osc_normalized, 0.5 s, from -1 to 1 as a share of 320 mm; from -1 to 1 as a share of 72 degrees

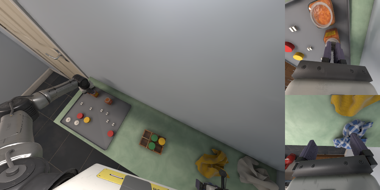R 50 -399 169, 0 0 -100, 0 -100 0, 94. L 436 512 93, 0 0 -100, 79 -62 0, 11. Base. Head 15 69. Camera 214 15 884, 35 9 -93, 26 -97 0

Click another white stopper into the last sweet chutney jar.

[0.000, 0.000, 0.000, 0.000, 0.000, 0.000, -1.00, 0.000, -0.001, -0.008, 0.000, 0.000, 0.000, 1.00, 0.000, 0.000, 0.000, 0.000, 0.000]
